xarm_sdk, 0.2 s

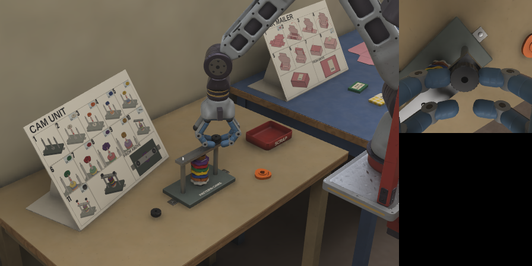R 674 322 905, 0 0 -100, -64 -77 0, 24, tips 19 -20 131, 18 19 131, -18 15 129, -18 -15 129. Base. Camera -291 1374 1746, 61 -62 -49, -71 -70 1
arm.set_servo_cartesian([673.6, 321.5, 905.0, 179.8, 0.1, -39.7])
arm.set_gripper_position(160)
arm.move_thumb(18.5, -20.4, 130.6)
arm.move_index(18.4, 19.4, 130.7)
arm.move_middle(-18.4, 15.2, 128.7)
arm.move_ring(-18.4, -15.3, 129.0)
base.move(0.0, 0.0, 0.0)

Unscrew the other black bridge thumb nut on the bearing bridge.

arm.set_servo_cartesian([672.9, 319.4, 905.0, 179.8, 0.1, -32.7])
arm.set_gripper_position(47)
arm.move_thumb(18.5, -12.3, 125.0)
arm.move_index(18.4, 5.9, 122.2)
arm.move_middle(-18.4, 5.7, 122.4)
arm.move_ring(-18.4, -6.5, 123.2)
